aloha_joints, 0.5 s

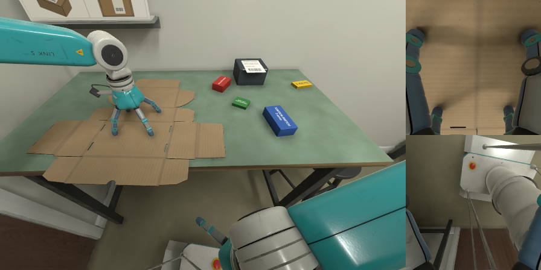R joints 49 16 -106 106 40 -74 -31, 170 -56 749, 0 -1 -100, -82 57 -1, 126, tips 0 -103 101, 102 0 102, 0 102 102, -104 0 100. L joints 48 41 -66 75 -115 72 94, 483 272 809, 1 0 -100, 62 78 1, 126, tips 0 77 120, 78 0 120, 0 -78 120, -77 0 121. Torso joints 550. Base. Head 8 48. Camera 152 11 1142, 66 9 -74, 14 -99 0
[0.840, 0.717, -1.149, 1.308, -2.010, 1.251, 1.638, 1.00, 0.000, 0.077, 0.120, 0.078, 0.000, 0.120, 0.000, -0.078, 0.120, -0.077, 0.000, 0.121, 0.862, 0.274, -1.850, 1.848, 0.702, -1.298, -0.532, 1.00, 0.000, -0.103, 0.101, 0.102, 0.000, 0.102, 0.000, 0.102, 0.102, -0.104, 0.000, 0.100, 0.550, 0.000, 0.000, 0.000, 0.140, 0.837]

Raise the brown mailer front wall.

[0.823, 0.597, -1.199, 1.396, -2.111, 1.292, 1.874, 0.98, 0.000, 0.072, 0.123, 0.070, 0.000, 0.123, 0.000, -0.070, 0.123, -0.069, 0.000, 0.124, 0.865, 0.276, -1.847, 1.848, 0.707, -1.297, -0.536, 1.00, 0.000, -0.104, 0.100, 0.105, 0.000, 0.099, 0.000, 0.105, 0.099, -0.105, 0.000, 0.099, 0.549, 0.000, 0.000, 0.000, 0.141, 0.836]
